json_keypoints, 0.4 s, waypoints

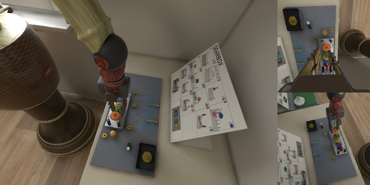R 585 -173 129, 0 0 -100, -100 7 0, 28. Base. Camera 661 -419 606, 0 57 -82, 99 8 6
{"arm": {"points": [585.7, -173.5, 249.3, 609.2, -174.7, 129.1, 561.1, -171.4, 129.4]}, "base": [0.0, 0.0, 0.000]}

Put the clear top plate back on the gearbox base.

{"arm": {"points": [722.0, -125.9, 183.1, 766.4, -128.7, 62.7, 675.5, -122.4, 63.5]}, "base": [-0.1, 0.0, 0.000]}
